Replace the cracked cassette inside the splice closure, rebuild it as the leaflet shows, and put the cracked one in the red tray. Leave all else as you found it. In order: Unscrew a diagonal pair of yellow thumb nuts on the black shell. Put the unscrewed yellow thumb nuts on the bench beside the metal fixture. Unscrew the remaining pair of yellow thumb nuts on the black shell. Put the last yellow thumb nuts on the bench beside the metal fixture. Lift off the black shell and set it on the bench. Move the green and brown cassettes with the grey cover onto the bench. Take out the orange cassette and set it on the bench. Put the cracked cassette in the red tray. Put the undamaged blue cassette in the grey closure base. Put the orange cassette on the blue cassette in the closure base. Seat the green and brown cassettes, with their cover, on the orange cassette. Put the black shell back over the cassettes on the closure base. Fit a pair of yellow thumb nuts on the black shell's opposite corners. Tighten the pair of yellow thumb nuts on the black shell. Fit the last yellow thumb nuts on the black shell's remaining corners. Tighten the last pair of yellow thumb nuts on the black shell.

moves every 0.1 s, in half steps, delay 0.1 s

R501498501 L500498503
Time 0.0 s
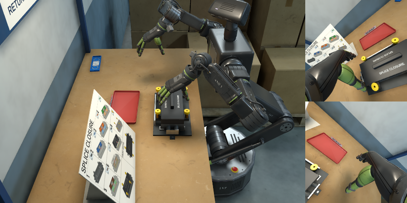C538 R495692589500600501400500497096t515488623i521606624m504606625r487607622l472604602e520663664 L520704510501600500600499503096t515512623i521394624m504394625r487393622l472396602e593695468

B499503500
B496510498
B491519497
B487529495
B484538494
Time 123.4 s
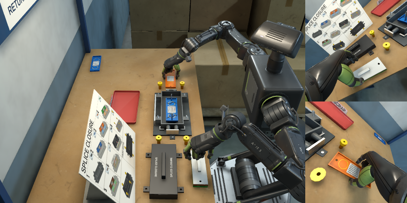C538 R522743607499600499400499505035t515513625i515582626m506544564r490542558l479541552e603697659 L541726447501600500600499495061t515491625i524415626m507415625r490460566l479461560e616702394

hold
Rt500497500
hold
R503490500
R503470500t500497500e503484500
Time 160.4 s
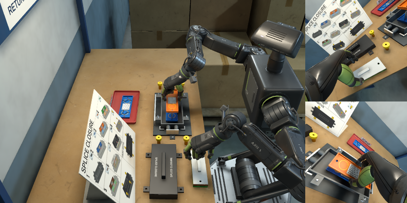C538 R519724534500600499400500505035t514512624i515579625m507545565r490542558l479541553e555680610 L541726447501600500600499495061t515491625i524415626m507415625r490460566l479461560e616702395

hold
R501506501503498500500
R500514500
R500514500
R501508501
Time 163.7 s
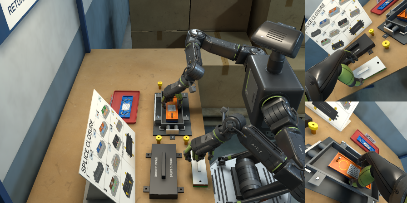C538 R519736534500600501400500504035t514512624i515579625m507545565r490542558l479541553e553685610 L541729447501600500600499495063t515492625i524414626m507414625r490460566l479461560e617704395

L501544499
L501546501
L503538503
L503528503
L501514501
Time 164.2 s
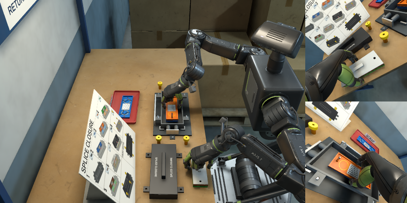C538 R519736534500600501400500504035t514512624i515579625m507545565r490542558l479541553e553685610 L542742447500600500600500495064t515493625i524414626m507413625r490460566l479461560e622708395

hold
hold
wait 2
Rt500504500i500497500 Lt500495500i500510500m500505500
Rt500499500i500499500
Rt500498500i500502500 Li500504500m500505500
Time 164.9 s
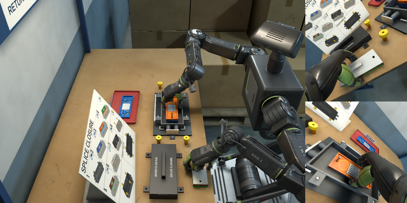C538 R519736534500600501400500504035t514512624i515580625m507545565r490542558l479541553e553685610 L542743447500600500600500495059t515493624i524421626m507417625r490460566l479461560e622708395

Rt500498500i500502500 Li499497500m500505500
Ri500502500 Lt500495500m500505500
Rt500499500 Lt500499500i500501500m499500500
Rt501500500i500501500m500499504r500499502l500499502 Lt501490500i500507499m500503499r500500499l500500499
Rt501501500i500501500m500500506r500499505l501498503 Lt501481498i499512498m500507498r500500497l501500497
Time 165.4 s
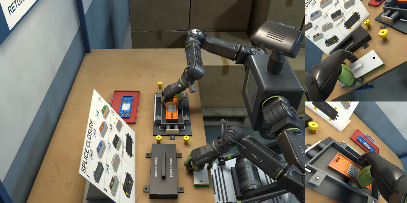C538 R519736534500600501400500504038t514510624i515582625m507544566r490542559l478540553e553685610 L542743447500600500600500495056t515492624i524421626m506421625r490460566l479461560e622708395

Rm500500506r500500504l501498503 Lt502474497i499513498m500510498
Rm500500505r500500503l501499503 Lr500500497l501499497
R500488500r500500502l500500502 Lt502474496i499512498m499510498r500500497l501500497
R500466500r500500502l500500502 Lr500500497
R500448503r500500502 Lt502473496r500500497l500500498
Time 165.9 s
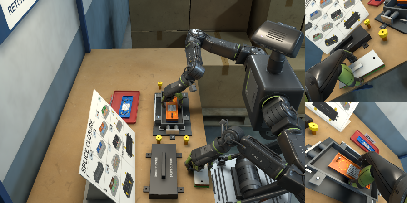C538 R519732534500600501400500504038t515511624i515582625m507544574r490541564l479539558e553683609 L542743447500600500600500495051t515490624i523425625m506424625r490460561l480461555e622708395

R500438503m500500501l500500502 Lm500509498r500500497l500500498
R495438520500486500500r500499501 L499500501
R486448551500466500500 Lr500499498l500499498
R480468581500448500500e545514603 L497498503
R476492599500434500500e558536615 L497496503
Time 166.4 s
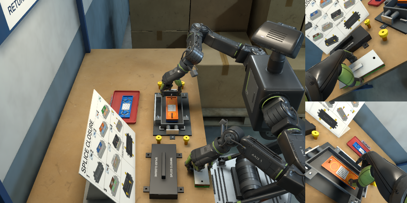C538 R516719544500600501402500481038t515511624i515583625m507544574r490540566l479539560e560681622 L542743447500600500600500495050t515490624i523425625m506424625r491460558l479460552e622707395

R473506608500426500500e562550605 L500494503r499499499l500499499
R474510606500426500500e559552586 L501490501
R476508602500430500500e547544560 L501486501
R476512602500432500500e536538541 L501478499t501474496i499512498r500498499l500499499
R473514602499430501500e516548521 L500464500
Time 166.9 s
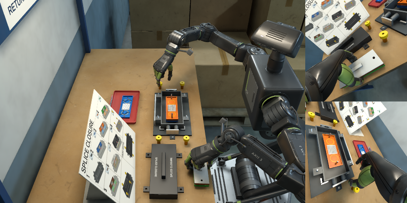C538 R510721569500600501430501429038t515511624i515583625m507544574r490540566l479539560e572691641 L542741447500600500600500495050t515489624i523424625m506424625r490459557l478459551e622707395

R477520589499436501500e501546504 L501454501e484490502
R486534560500458500500 L499448501
R496538527503480500500 L500446506
R499520507 L496440521
L489444545
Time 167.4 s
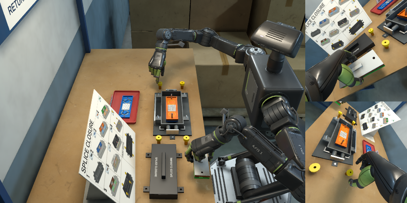C538 R506728586500600500462500407038t515511624i515583625m507544574r490540566l479539560e575701644 L541726449499600500600501495050t514489624i523424625m506424625r490457556l478458551e616702395

R501500501 L478464582
L471484612
L469492626e392392548
L469494626e392394568
L469494626e395406584
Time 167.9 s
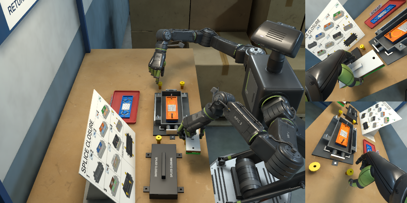C538 R506729586500600501462500407038t515511624i515583625m507544574r490540566l479539560e575701644 L534721477500600499600500495050t514489624i523424625m506424625r490457556l478458551e590676406

L469496626501500499500e398422599
L470496625t503475496e406438607
L470496625e416452611
L472494623e426464615
L472494620e438476618
